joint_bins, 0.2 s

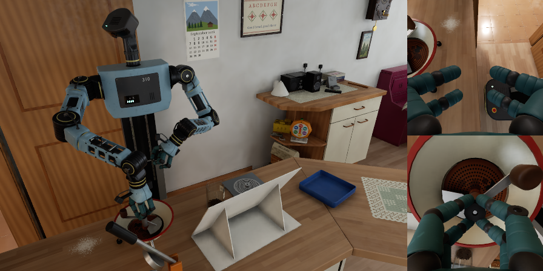R joints 78 22 -98 66 85 -74 -156, 555 -122 1055, 0 0 -100, -93 -37 0, 2, tips 19 -9 130, 19 9 130, -19 8 129, -19 -8 130. L joints 7 27 -34 124 -120 75 -133, 338 -19 1111, -1 -74 -67, -100 1 0, 32, tips 19 24 109, 19 -24 109, -19 -24 109, -19 24 109. Torso joints 934. Base. Camera 1368 -198 1765, -83 34 -45, 40 92 -4

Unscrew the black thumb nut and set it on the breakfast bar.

128 128 128 128 128 128 128 10 128 121 130 128 139 132 128 138 132 128 117 132 128 128 128 128 128 128 128 75 128 128 128 128 128 128 128 128 128 128 128 128 128 128 128 128
